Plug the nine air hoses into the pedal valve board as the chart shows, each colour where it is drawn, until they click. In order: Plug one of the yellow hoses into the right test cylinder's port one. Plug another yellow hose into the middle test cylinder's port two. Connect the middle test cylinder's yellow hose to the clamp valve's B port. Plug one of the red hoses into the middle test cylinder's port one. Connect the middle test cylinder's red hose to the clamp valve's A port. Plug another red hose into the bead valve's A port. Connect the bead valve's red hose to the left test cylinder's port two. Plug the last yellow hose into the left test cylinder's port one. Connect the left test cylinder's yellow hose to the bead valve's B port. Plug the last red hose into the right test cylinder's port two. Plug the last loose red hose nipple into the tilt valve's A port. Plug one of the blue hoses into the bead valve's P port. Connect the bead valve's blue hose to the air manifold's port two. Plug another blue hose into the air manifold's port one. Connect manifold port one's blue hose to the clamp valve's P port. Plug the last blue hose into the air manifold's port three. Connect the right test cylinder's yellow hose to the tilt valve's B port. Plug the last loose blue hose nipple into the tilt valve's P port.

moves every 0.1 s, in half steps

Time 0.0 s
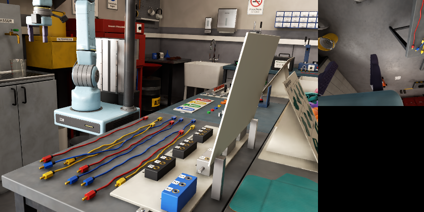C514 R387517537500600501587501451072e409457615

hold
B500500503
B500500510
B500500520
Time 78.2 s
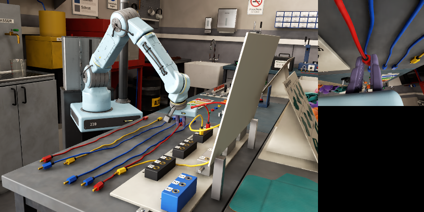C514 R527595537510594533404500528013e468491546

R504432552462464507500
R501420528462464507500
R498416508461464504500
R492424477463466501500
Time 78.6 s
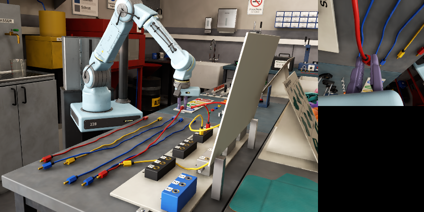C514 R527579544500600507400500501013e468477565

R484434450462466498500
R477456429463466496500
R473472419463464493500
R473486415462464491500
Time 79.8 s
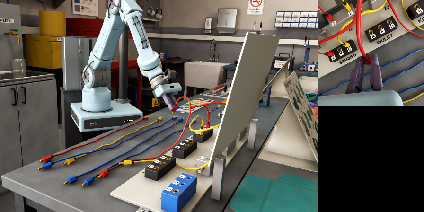C514 R518570493550572451430501429013e461474565

R550528429474466472500e540560431
R557538437476466469500
R556546444480468469500
R543552458488478480500
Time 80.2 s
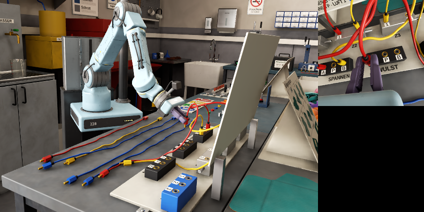C514 R529578480574551456450500414013e468488549

R528552474496492491500
R515534490
hold
hold
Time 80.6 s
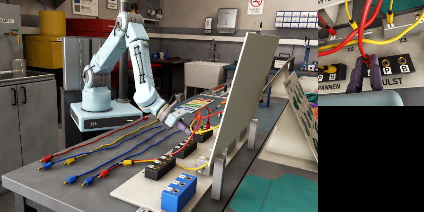C514 R533585476578547458453500412013e471496543

hold
hold
R500506500
R502510501501500498500
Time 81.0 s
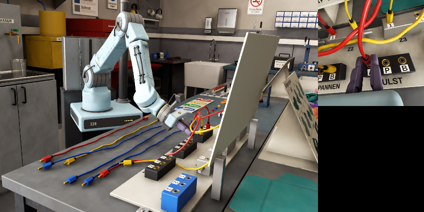C514 R533586476578547458453500412013e472496543

R502512501
R500510500
R500512500
R500514500
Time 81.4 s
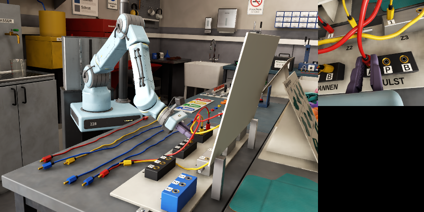C514 R533588477578547459453501412013e472498542

hold
hold
hold
R500512500
R500522500
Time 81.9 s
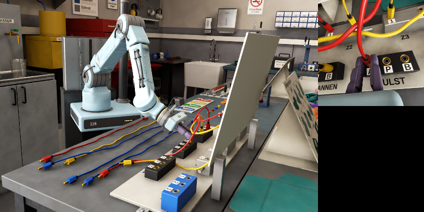C514 R533589477578546459453501412013e473499541

R501530498
R501532498
R501532498501500503500
R500522500
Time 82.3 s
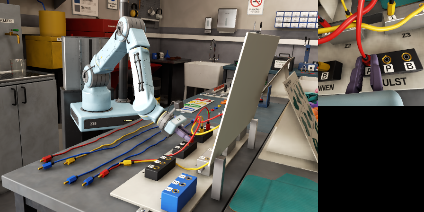C514 R533591477579545458453501412013e473501540

R500512500
R500502500
R500500500
hold
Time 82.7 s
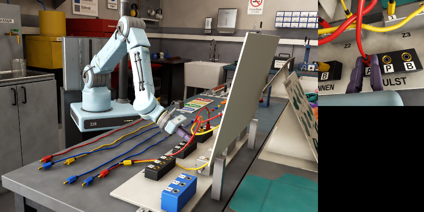C514 R533591477578546458453501412013e473500541

hold
R500500500500500500510
R500500500500500500506
hold
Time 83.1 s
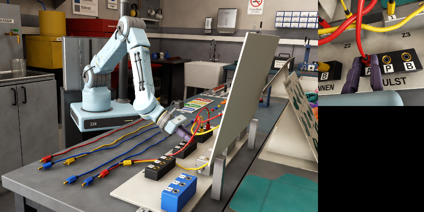C514 R533591477578546458453501412020e473500541

hold
R485488506
R461468518
R445440527501504503500
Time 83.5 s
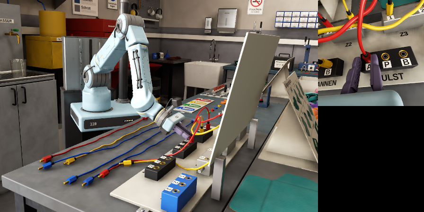C514 R529588478578546458453501412020e471496542

R448412529503512506500
R459414525510528515500
R465442522518546521500
R472472519523556524503
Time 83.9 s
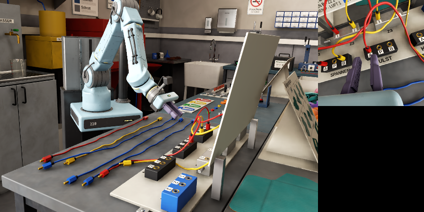C514 R519572484564556448436501423020e466480558

R468484517526558523500
R464490517527558521500
R465496510529558518500
R466500500533560515500e497498501
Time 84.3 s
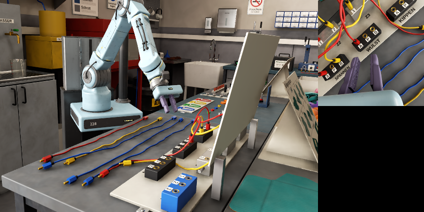C514 R512570487529575441410501457023e469475570

R463502489535560512500
R463502480536562508500
R469506481539566503500
R469510474542572498500
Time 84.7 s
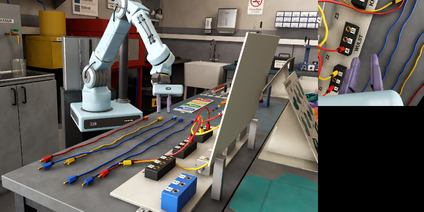C514 R505570484503589454400501496023e467478562

R470510472545574493500
R472510471544574485500
R474510468541574479500e491548433
R473510465537574474500
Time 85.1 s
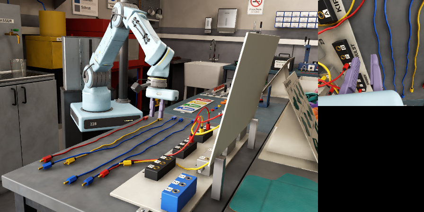C514 R498572477495599490417501556023e466488548

R475508466534576471500
R475508466528576465500
R477510463524574461500
R477508463517574457500
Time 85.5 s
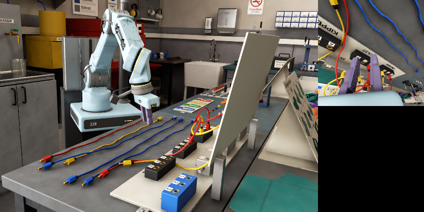C514 R493574469521597508461500592023e457494536

R476508460510574456500
R476508460503576461500e459486496
R475508457499580468500e476482507
R475508457497584480500
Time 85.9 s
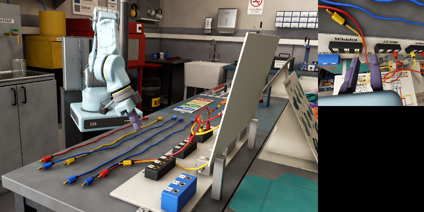C514 R488576460549587492517500598023e448492535

R470510454498586492500
R471512453498588499500
R472512451499588502500
R472514451499586502500
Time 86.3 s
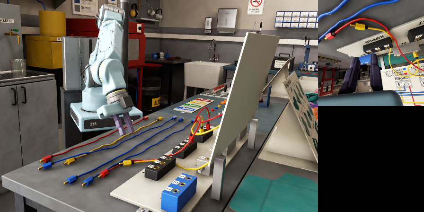C514 R482578451539585465568499573023e456491538

R473516453499582502500e593538514
R474518456499580502500e604558513
R475520459499576502500e604576509
R475522462501576503500
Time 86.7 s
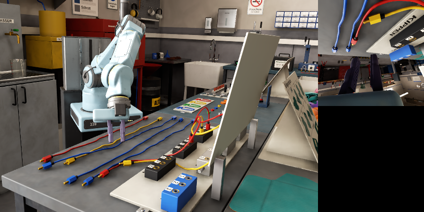C514 R475582440508585449599499514023e475503540

R479528464501576503500
R483534468499574502500
R487540475499556502500
R493542483499534502500
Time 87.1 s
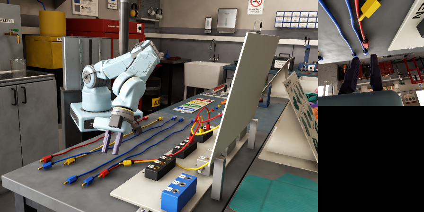C514 R471589433481585452593499463023e489526537

R493530492499518502500
hold
R500500500
R500500500
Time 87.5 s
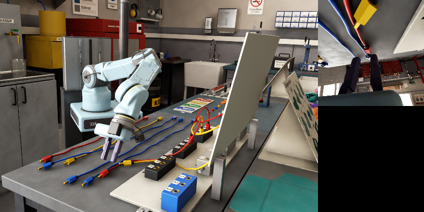C514 R470593432477585453590500456023e490532536

R499502497
R494518485499502502500
R488540471496504503500
R489544474
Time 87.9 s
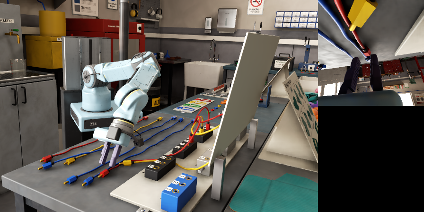C514 R469597429475584452589500454023e489536533

R492528486
R497512496
R497510501
R497508501500500500477
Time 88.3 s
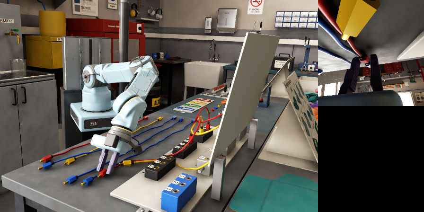C514 R468600427475584452589500454022e488539531

hold
hold
hold
hold
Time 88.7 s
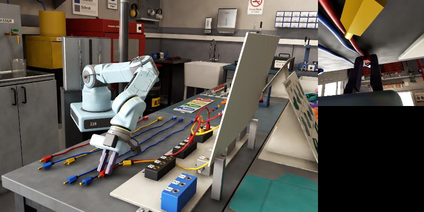C514 R467600427474584452589501454016e488539531

hold
hold
hold
hold
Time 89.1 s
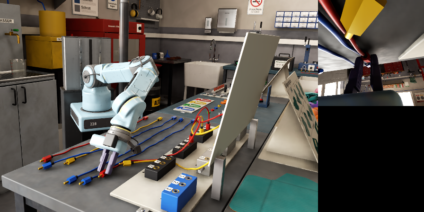C514 R467600427474584452589501454016e488539531

hold
hold
R506478506502502496500
R512442516507504495500
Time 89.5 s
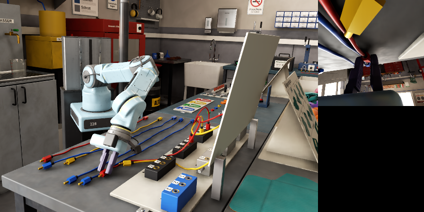C514 R468599428475584452589500453015e488538532

R518406530516512491500e493448510
R526392544524520486500e486444508
R540398560527524483500e490442515
R551408578529526479500e497442523
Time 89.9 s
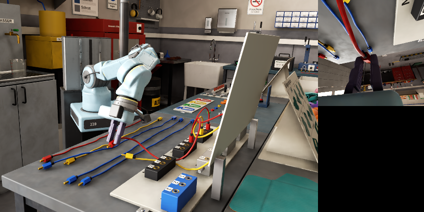C514 R473578437478592468582500442015e486526535

R564424592529528477500
R568438596528526479500
R575444602527526476500
R575446604526526473500
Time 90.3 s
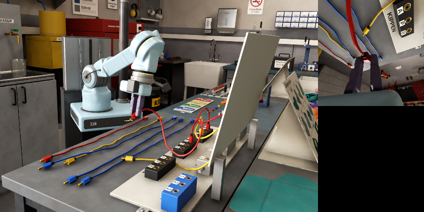C514 R488563457490599490569499427015e489513544

R574446604526526473500
R573448601524526472500e512450559
R575448604522528471500e513450568
R575448604521526470500e510450574
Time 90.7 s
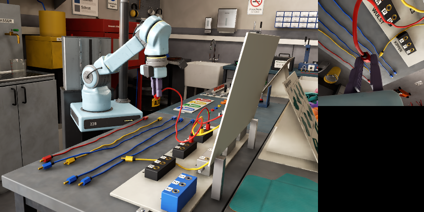C514 R504552479511599506552500415015e492502557

R574446604517526468500e507448579
R575446602517526468500e506450585
R577448601515526467500e506458585
R585450596514526466500e509466589
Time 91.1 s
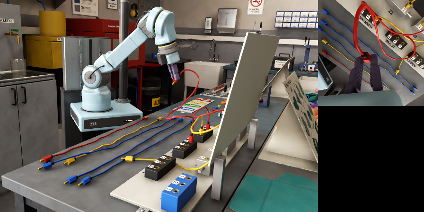C514 R520541500535593512534500406015e493492575

R597458582512526465500e518486580
R611468560509526466500e529508564
R624482531507526465500e542532543
R632492508506526464500e551552523
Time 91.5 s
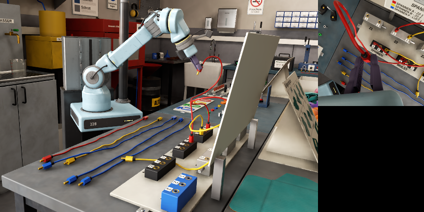C514 R544534513559580509515500401015e500493589

R629510488503526465500e554568509
R623526478501526464500e554578504
R610554478499526463500e554584509
R591582479498524467500e551588514
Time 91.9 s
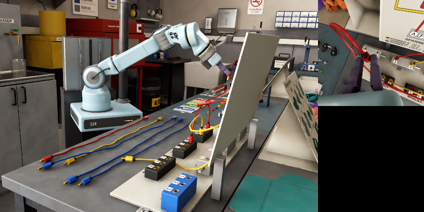C514 R570539510578563497496501400015e511509591

R561608483497516476500e543586512
R532620488498508487500e535580503
R514628492498504495500e528574495
R509626496e522570494
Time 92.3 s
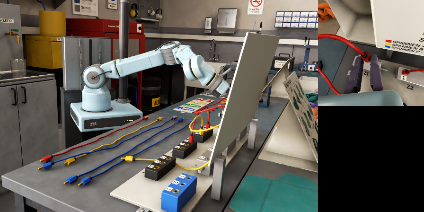C514 R580564507584553490488500401015e519526592

R503606495e517562493
R502574496
R501540498
hold
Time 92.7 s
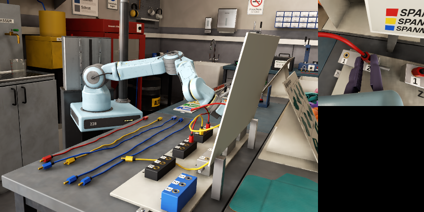C514 R580581507584553489488500401015e522536591

hold
hold
hold
hold
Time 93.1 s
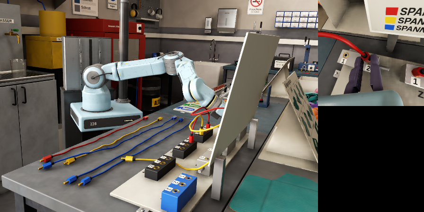C514 R580581507584553489488500401015e522536590

hold
hold
hold
hold
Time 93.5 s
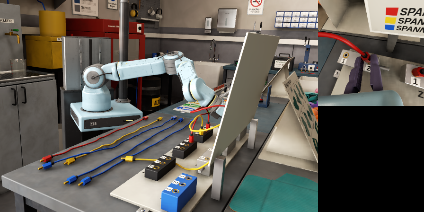C514 R580581507584553489488500401015e522536590

R500506500504500500500
R501510498509500500500
R501512498
R500512500502500501500
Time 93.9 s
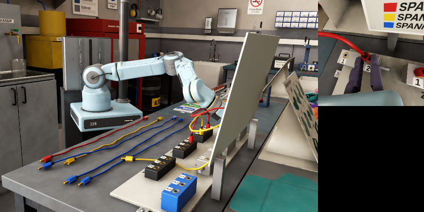C514 R581582506584553492488504401015e521536589

R500512500
R498512499
R498508499
R500506500
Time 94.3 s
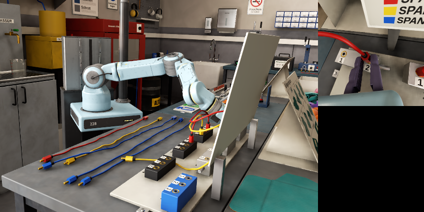C514 R580584507584553492488504401015e522537589

hold
hold
R500512500
R500522500
R500530500e504524500
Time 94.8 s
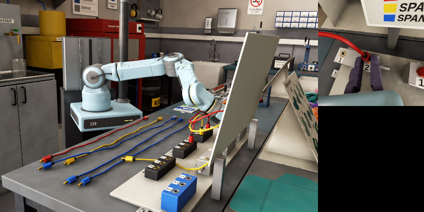C514 R580586507584553492488504401015e522538588

R500532500
R500532500
R500520500
R500510500
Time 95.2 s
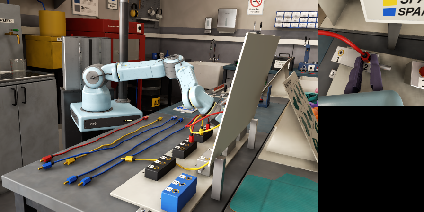C514 R580587507585552492488504401015e522540588

R500500500
R500498500
hold
hold
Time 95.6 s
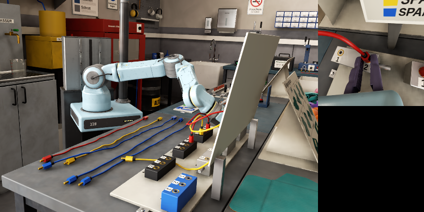C514 R581587507584554492488504401015e522539589

hold
hold
R498496499
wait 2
R500496500500500500510
R500496500500500500506
hold
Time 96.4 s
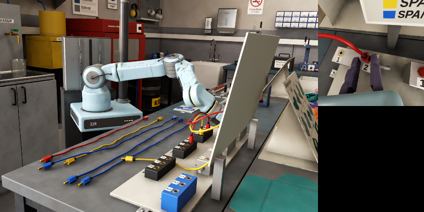C514 R581586506584554492488504401022e522539589

hold
R488486501
R470460500
R465422502e488444509
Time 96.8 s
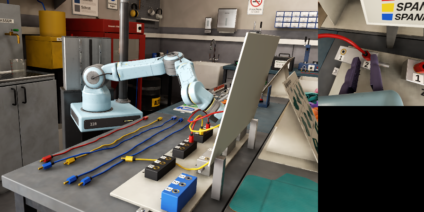C514 R578583506584554492488504401022e521535589

R476388503e483432514
R483370507e478424515
R478366511e473420517
R454384523
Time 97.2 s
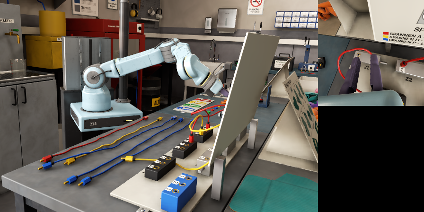C514 R573556508584554492488504401022e517519592

R417416539
R398452549500490500500
R403484550500472500500
R421504541500450500500
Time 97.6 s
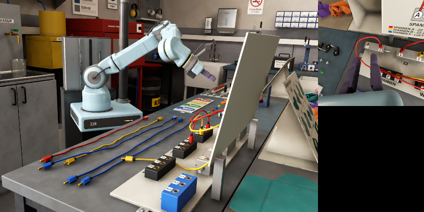C514 R553544518584554499496504400022e506500598

R438508535499428502500
R452510531499418502500e437462393
R456512531500414500500e444480394
R458514532494418506500
